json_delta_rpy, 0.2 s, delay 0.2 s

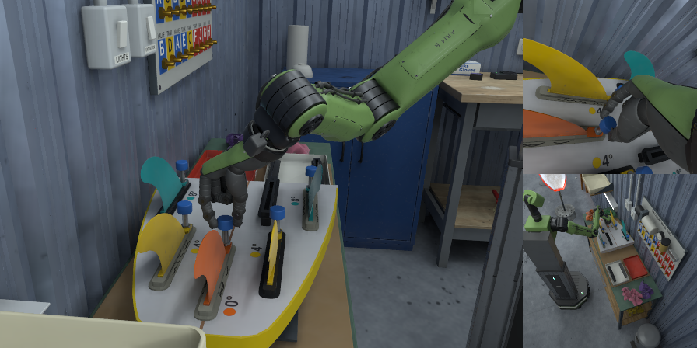R 465 -527 159, 0 0 -100, -16 -99 0, 1, tips 1 36 124, 27 61 126, 6 44 70, -10 42 62. Base. Camera 1016 -198 485, -84 -41 -36, -44 90 1

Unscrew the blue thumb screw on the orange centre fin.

{"arm": {"grip": 0.06, "thumb": {"thumb_x": -0.5, "thumb_y": -3.6, "thumb_z": -0.2}, "index": {"index_x": 1.6, "index_y": 2.8, "index_z": 0.7}}}
